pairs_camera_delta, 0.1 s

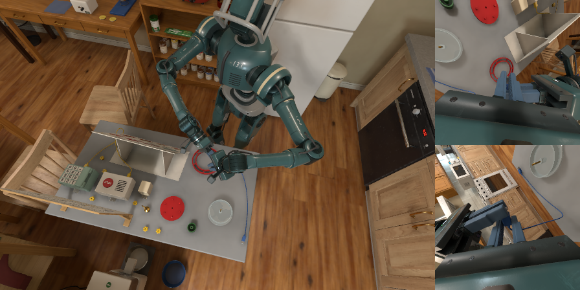R -1 76 933, 60 79 12, -26 5 97, 18. L -26 93 919, -46 15 88, -42 -91 -6, 7. Base. Camera 1151, 4 -48 -88

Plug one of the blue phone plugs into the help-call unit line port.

R: position x=+0 y=+0 z=-1 grip=-18 | L: position x=+0 y=+0 z=+0 grip=-7 | base forward=+0 left=+0 turn_left=+0.0
